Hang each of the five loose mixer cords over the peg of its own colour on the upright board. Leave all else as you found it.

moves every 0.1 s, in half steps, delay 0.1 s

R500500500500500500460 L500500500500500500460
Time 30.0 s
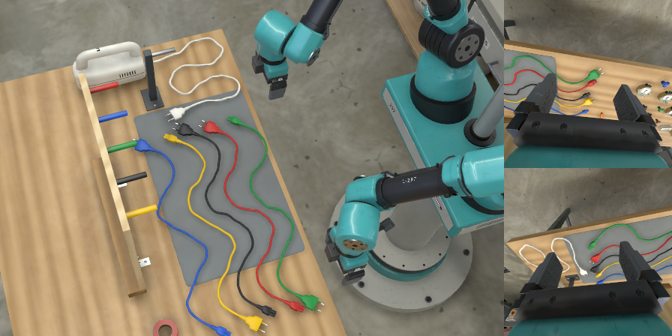C563 R526878504500600499531499405094 L565880384499600500532500405094

R500502496500496500460 L498498498500504502460
R499504488500488500460 L494494498502510504460
R496506474500474500460 L490486495502522506460
R493510462500460500460 L483480491503534510460
R493512454500450500500 L477474490503540514468
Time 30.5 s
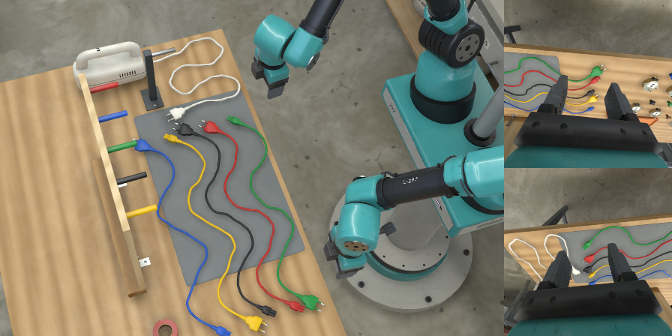C563 R525879500500600499544499410056 L563878383496600502520502402058

R494514452500446500500 L477474490503544516500
R494512450500446500500 L477474488501544518500
R492512450500448500500 L477472488501544518500
R492514450500446500500 L475472488499544516500
R492514450500446500500 L475472488497544518500
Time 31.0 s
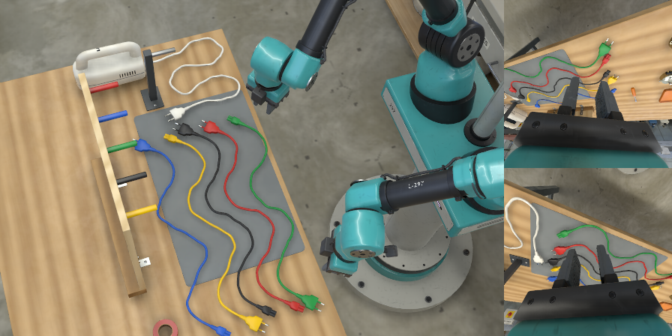C563 R523883486500600500582499442030 L557871380482598508479504402030

R494514448500446500500 L475472490497544518500
R494512448500448500500 L477472490495544518500
R492514450500446500500 L475472488493544521500
R492512450498446502500 L477472488493544521500
R492514450500446500500 L475472488491542521500
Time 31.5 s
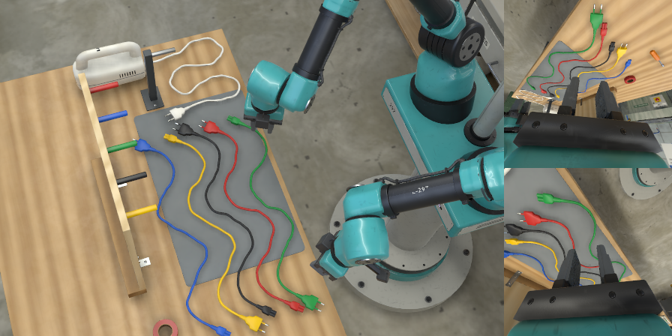C563 R522886473500600500600500490030 L550863377469594513441492419030

R492514450500446500500 L477472490491542521500
R494514450500448500500 L477472490489540521500
R494514450500446500500 L477470488490542523500
R492512450500446500500 L477472490488540523500
R492514448500446500500 L475472488486540523500
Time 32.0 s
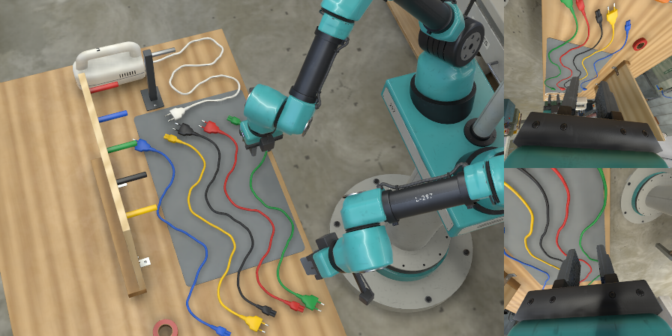C563 R520890459500600500592500540030 L544855374457588519419471449030

R492514450500446500500 L477470490486538523500
R492512452500448500500 L477472488486538523500
R494514450500448500500 L477472488484536525500
R494520448500446500500 L477474490484536525500
R492532450498448500500 L483478493485528519500
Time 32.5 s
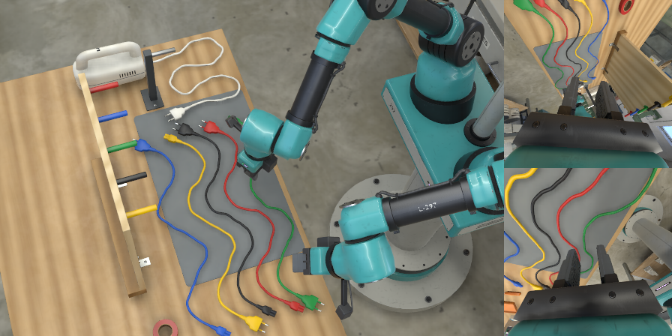C563 R518894445500600500560500580030 L538848371446581523416448485030

R492548450498448500500 L487484493489520513500
R493562454500456500500 L494492496495510508500
R495574458500462500500
R496566470500472500500 L500500500
R497548480500484500500
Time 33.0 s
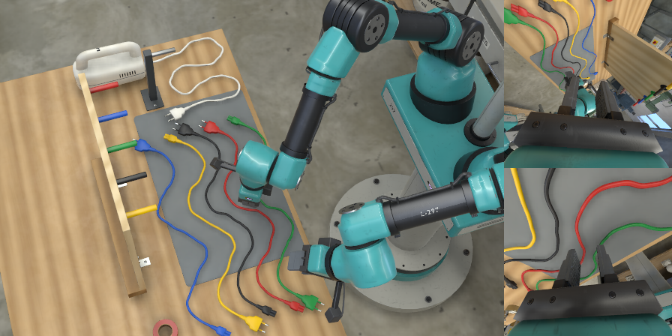C563 R516909433500600500522500598030 L536845370441577525420440499030

R499528490500492500500
R500510496
hold
hold
R500500500
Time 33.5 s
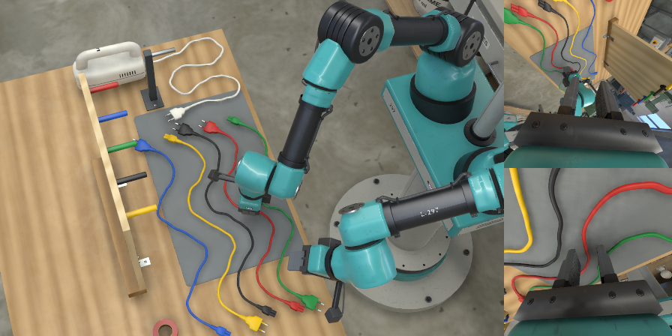C563 R516914431500600500517500599030 L536845370441577525420440499030

R498502498
R496504494
R495506492
R495506492
R496508494
R498510496
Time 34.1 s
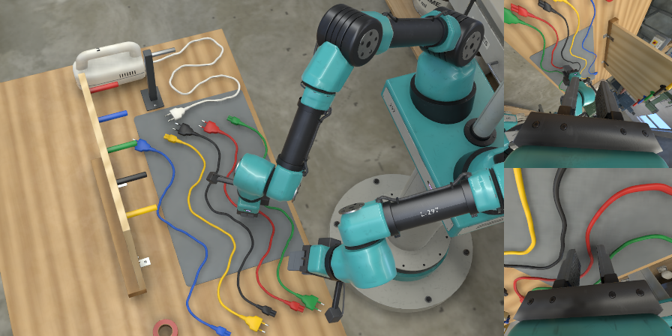C563 R515915430500600500517500599030 L536845370441577525420440499030

R498512498
R500510500
R500510500
R500510500
R500512500
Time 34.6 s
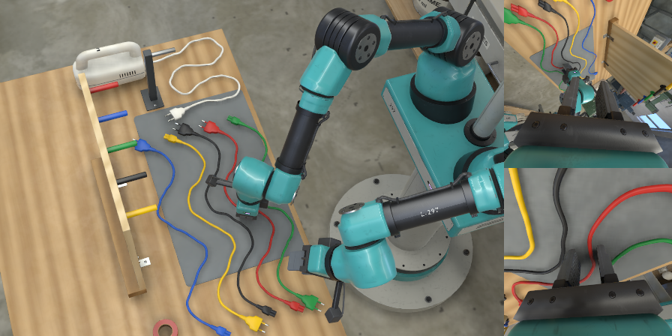C563 R514918429500600500517500599030 L536845370441577525420440499030

R500512500
R500500500
hold
hold
hold
hold
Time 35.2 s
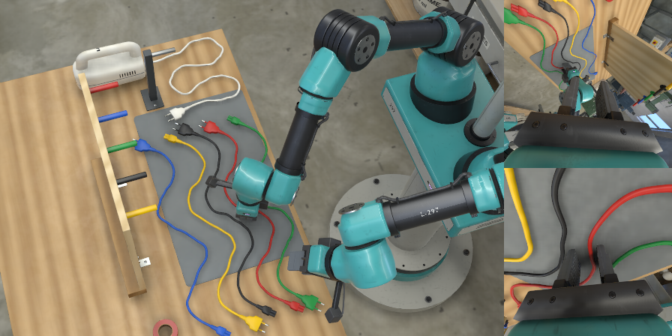C563 R514919429500600500517500599030 L536845370441577525420440499030

hold
R500500500500500500470
hold
hold
hold
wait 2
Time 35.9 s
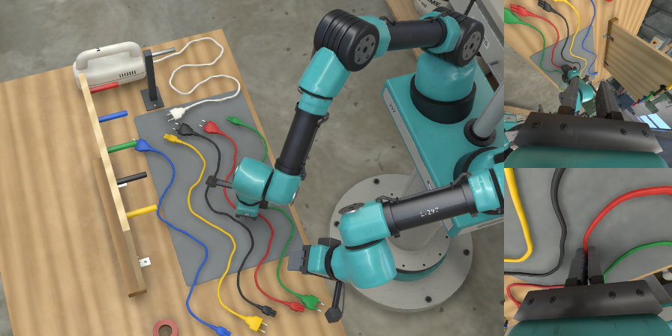C563 R514919429500600500517500599005 L536845370441577525420440499030

hold
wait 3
R500484500
R498464500502504502500
R494442502507514510500
R490430505513526515500
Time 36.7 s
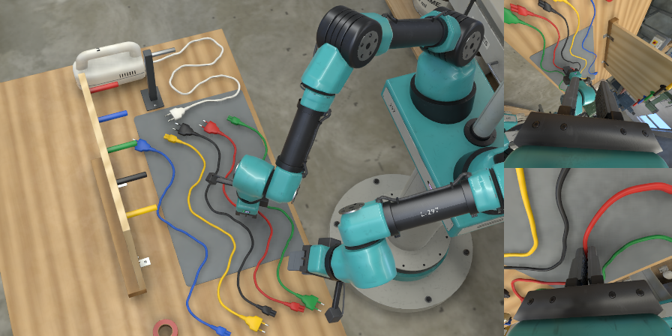C563 R514914429499600501519499598005 L536845370441577525420440499030

R488422507517534519500
R488422507519536519500
R488422507518536521500
R488424507516536525500
R488420507514536527500
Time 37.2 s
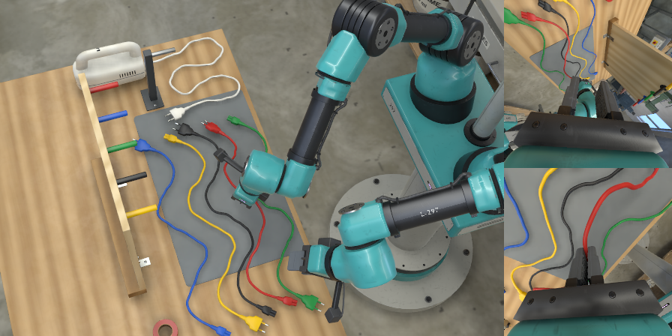C563 R511893431484597519550491586005 L535845370442577525420440499030

R485420509512534527500
R479412514508532531500
R471406520504530534500
R464404527500524532500
R458404529496518532500
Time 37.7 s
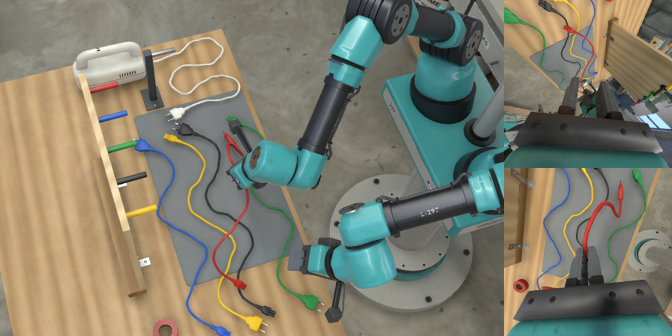C563 R505869435466588534575503566005 L536845370441577525420440499030

R452408534490510531500
R449410538488504531500
R445412542486500529500
R443414540486498527500
R439420539486498525500
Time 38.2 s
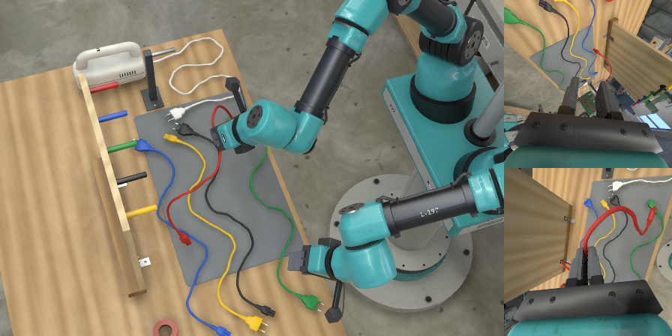C563 R491844445445579528574531559005 L536845370441577525420440499030

R431426537486496525500
R422434536486494525500
R422446530489494521500
R422458524491494519500
R421466520493494517500
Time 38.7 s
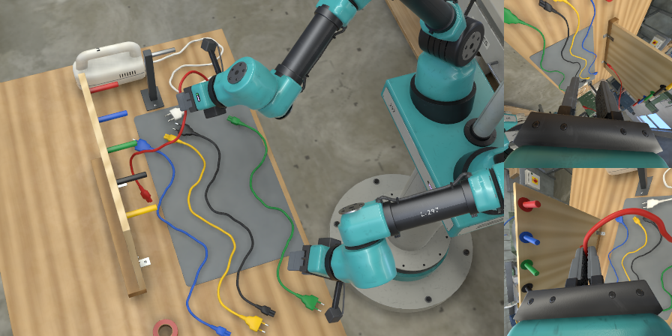C563 R472826454429568517563552557005 L536845370441577525420440499030

R421478516495494514500
R423484512495494512500
R438490509497496510500
R456494505498498506500
R478498502498498504500
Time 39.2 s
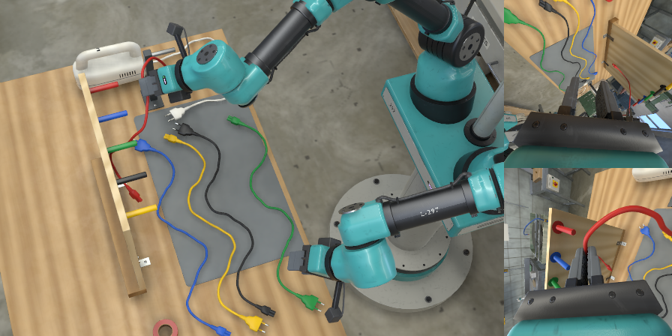C563 R453821458421560510555562557005 L536845370441577525420440499030

hold
R498502500500500500500
hold
R500500500
hold
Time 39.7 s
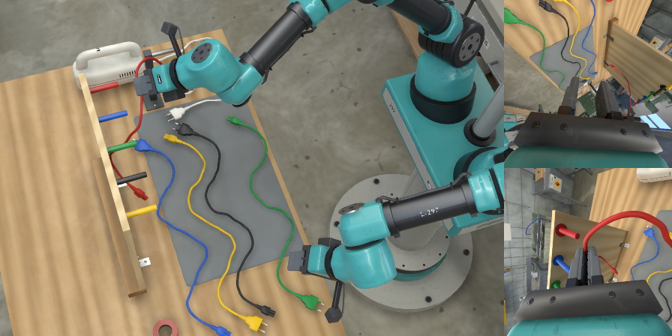C563 R451821458420560510554562557005 L536845370441577525420440499030

hold
hold
hold
hold
hold
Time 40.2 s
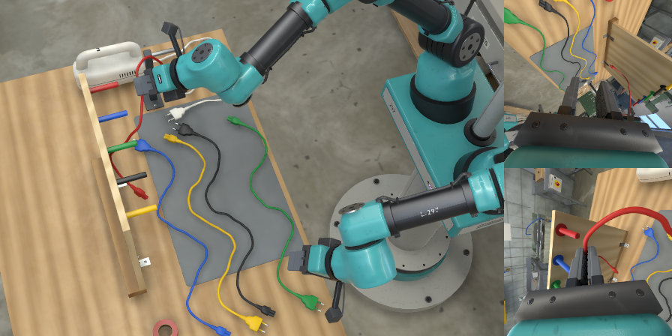C563 R451821458420560510554562557005 L536845370441577525420440499030

hold
hold
hold
hold
hold
